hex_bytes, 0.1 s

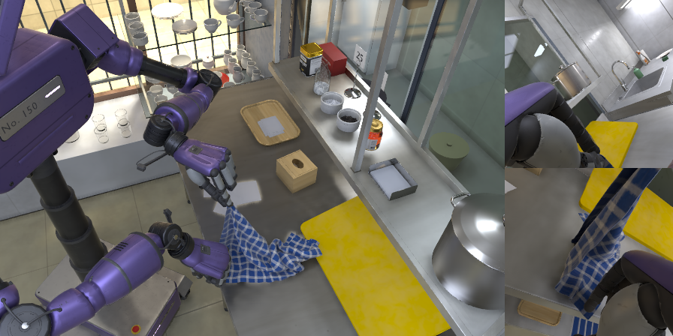R -177 1445 811, -11 99 0, 99 11 9, 28, tips 26 44 217, 26 120 219, 11 76 130, -17 70 116, -37 68 105. L -100 1134 915, 46 84 -28, -73 54 42, 0, tips 27 -65 219, 29 -88 219, 11 -79 109, -18 -75 97, -39 -73 89. Camera 1476, -1 73 69, 100 1 0

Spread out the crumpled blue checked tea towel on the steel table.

8097F57F4800800800D58800800800800800800800800800800800800800800800800800800800800800FFF800800800800800800800800800800800800800800800
